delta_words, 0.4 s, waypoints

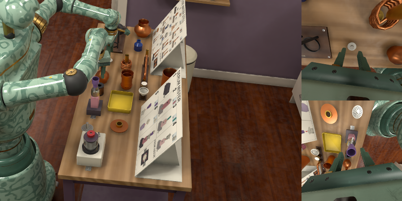R -121 1099 1367, -2 100 8, -95 1 -32, 52. L -83 1244 1762, 0 100 0, -22 0 -97, 36. Base. Camera 2066, 7 66 75, 99 -11 0

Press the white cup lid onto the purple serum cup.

R left 15 up 11 near 127 tipaway 0 L down 4 away 2 tipright 1 B500500500
